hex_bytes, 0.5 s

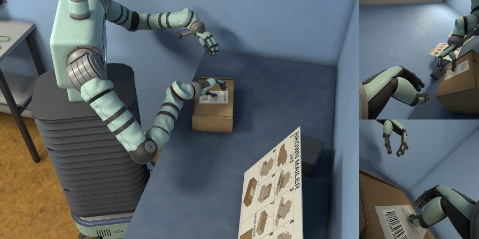R 106 1076 1238, 52 81 27, 72 -59 37, 26, tips 13 22 104, 18 60 106, 3 61 106. L 93 1017 1420, 37 77 -53, -44 64 63, 14, tips 13 -26 105, 17 -53 106, 3 -53 105. Base. Camera 1173, -3 70 71, 100 4 0

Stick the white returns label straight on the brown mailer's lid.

7FE8387B08008008009148067CC8048008008008008008007F6800808800800800D25800800800800800800800800800800800800
